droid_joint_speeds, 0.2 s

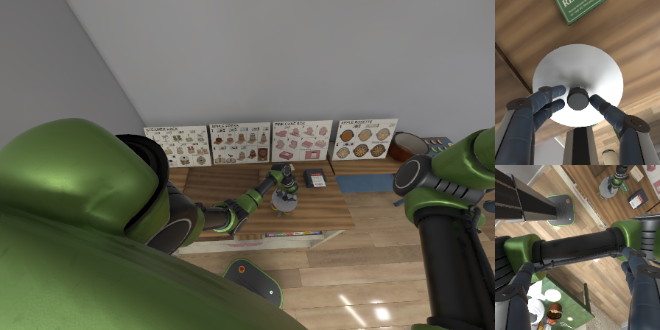R joints -4 76 129 -3 115 2, 274 -203 1613, 0 0 -100, 100 0 0, 126, tips 0 -75 146, 12 74 147, -12 74 147. L joints -8 18 67 40 -81 93, 562 80 923, -1 0 -100, 0 -100 0, 35, tips 0 27 146, 12 -25 147, -12 -26 146. Torso joints 823. Base. Head 33 54. Camera 97 40 1819, 49 32 -81, 54 -84 0

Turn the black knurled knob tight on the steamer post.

[0.00, 0.00, -0.01, 0.00, 0.01, 0.00, 0.00, 0.000, 0.000, 0.000, 0.000, 0.000, 0.000, 0.000, 0.000, 0.000, -0.03, -0.13, 0.17, -0.11, 0.39, 0.57, 0.87, 0.000, -0.060, 0.000, 0.000, 0.056, 0.000, 0.000, 0.061, 0.000, 0.000, 0.000, 0.000, 0.00, 0.00, 0.00]
